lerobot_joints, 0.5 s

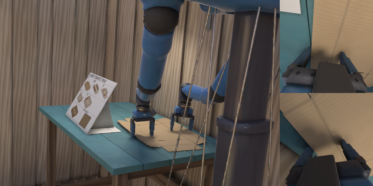R joints 10 30 59 3 -88 -166, 608 -292 18, 3 5 -100, 40 92 6, 94. L joints -26 40 40 3 -80 20, 594 -40 16, 0 -5 -100, -9 -99 5, 94. Torso joints 717. Base. Camera -868 796 527, 86 -48 -17, -47 -88 7
{"right_j1.pos": 9.5, "right_j2.pos": 29.9, "right_j3.pos": 58.8, "right_j4.pos": 3.0, "right_j5.pos": -87.7, "right_j6.pos": -166.2, "right_grip.pos": 100, "left_j1.pos": -25.5, "left_j2.pos": 40.2, "left_j3.pos": 40.5, "left_j4.pos": 2.5, "left_j5.pos": -79.6, "left_j6.pos": 19.7, "left_grip.pos": 100, "t1.pos": 717.1, "forward.pos": 0.0, "left.pos": 0.0, "turn_left.pos": 0.0}

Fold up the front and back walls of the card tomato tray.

{"right_j1.pos": 8.7, "right_j2.pos": 29.7, "right_j3.pos": 60.3, "right_j4.pos": 3.2, "right_j5.pos": -89.0, "right_j6.pos": -165.3, "right_grip.pos": 100, "left_j1.pos": -26.1, "left_j2.pos": 40.5, "left_j3.pos": 41.2, "left_j4.pos": 2.8, "left_j5.pos": -80.4, "left_j6.pos": 20.2, "left_grip.pos": 100, "t1.pos": 717.0, "forward.pos": 0.1, "left.pos": -0.1, "turn_left.pos": 0.0}
